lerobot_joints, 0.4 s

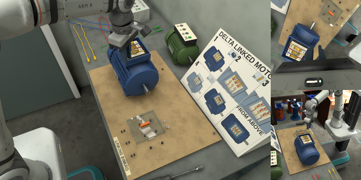R joints -24 16 91 0 72 76, 531 210 268, 0 1 -100, -80 -61 -1, 16. Torso joints 402. Base. Camera 374 -309 754, 21 59 -78, 92 -39 -5
{"j1.pos": -23.8, "j2.pos": 16.4, "j3.pos": 90.8, "j4.pos": 0.3, "j5.pos": 72.3, "j6.pos": 76.4, "grip.pos": 15, "t1.pos": 402.0, "forward.pos": 0.0, "left.pos": 0.0, "turn_left.pos": 0.0}

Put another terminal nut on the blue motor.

{"j1.pos": -16.1, "j2.pos": 8.7, "j3.pos": 107.5, "j4.pos": 0.0, "j5.pos": 63.4, "j6.pos": 52.9, "grip.pos": 15, "t1.pos": 402.0, "forward.pos": -0.1, "left.pos": 0.0, "turn_left.pos": 0.0}
